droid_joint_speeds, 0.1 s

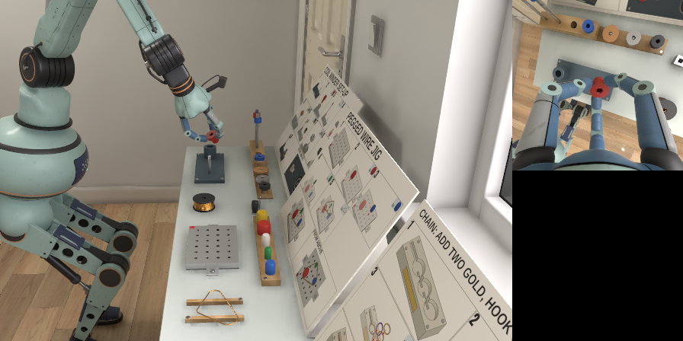R joints 45 23 99 49 55 31, 445 -272 893, 41 30 -86, -19 -90 -40, 24, tips 0 -17 144, 20 8 145, -19 9 145. Torso joints 156. Base. Camera 482 -1576 1357, 6 91 -40, 100 -5 2

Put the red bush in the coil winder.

[-0.64, -0.23, -0.03, -1.26, -0.13, 0.23, 0.94, 0.000, 0.000, 0.000, 0.000, 0.000, 0.000, 0.000, 0.000, 0.000, 0.000, 0.000, 0.000, 0.00]
